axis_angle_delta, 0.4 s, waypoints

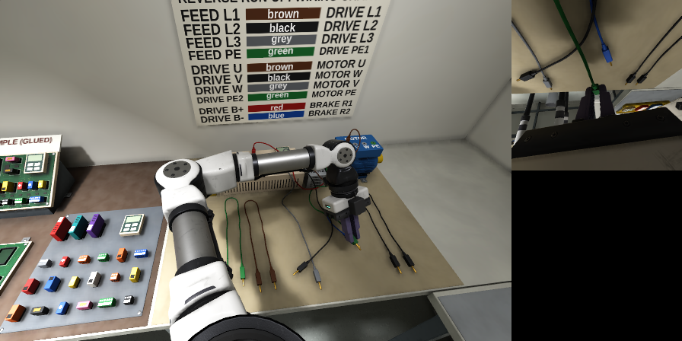R 540 -291 75, -50 -21 -84, 37 -93 1, 11. Base. Head -6 43. Camera 252 -8 607, 72 -7 -69, -10 -100 0

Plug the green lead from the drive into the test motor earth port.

position: 8.9 -5.8 6.7; rotation: 0.28 -0.95 -0.09 25.5; gripper: 0.0
